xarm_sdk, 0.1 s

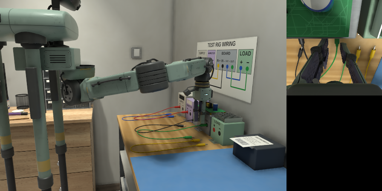R 760 -11 895, 0 0 -100, 3 -100 0, 26. Base. Camera 343 -918 1194, 16 97 -19, 99 -16 0
arm.set_servo_cartesian([759.8, -10.9, 895.4, 179.8, -0.1, 1.7])
arm.set_gripper_position(183)
base.move(0.0, 0.0, 0.0)

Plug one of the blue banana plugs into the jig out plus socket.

arm.set_servo_cartesian([745.8, 25.2, 911.0, 179.8, 0.0, 1.7])
